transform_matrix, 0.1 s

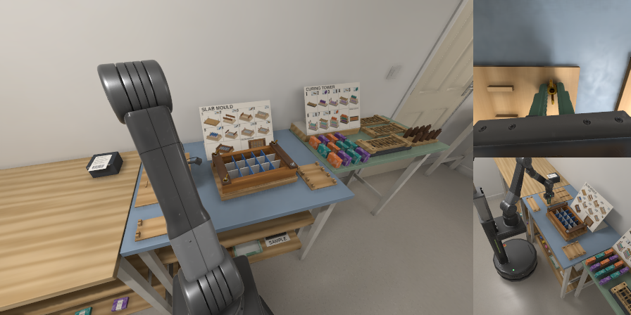R 508 71 872, 0 0 -100, -100 -10 0, 15. Base. Camera -85 -22 1490, 76 -20 -62, -26 -97 0
matrix: 0.098 -0.995 0.000 0.508 -0.995 -0.098 -0.002 0.071 0.002 0.001 -1.000 0.872; gripper: 0.015
base: 0.000 0.000 0.000

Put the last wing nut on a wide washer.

matrix: 0.098 -0.995 0.001 0.509 -0.995 -0.098 -0.002 0.071 0.002 -0.001 -1.000 0.880; gripper: 0.000
